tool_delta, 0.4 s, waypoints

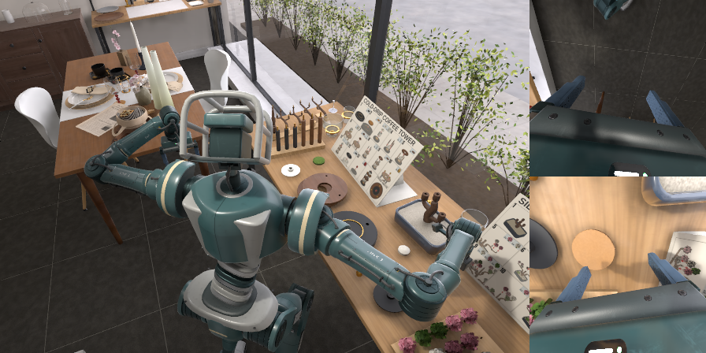R 506 993 629, 0 100 1, 82 0 57, 102. L -380 837 1072, 0 100 1, -97 0 -25, 110. Base. Camera 1053, -4 66 75, 100 7 0

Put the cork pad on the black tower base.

R517451503500500500500 L500500500 B500500500
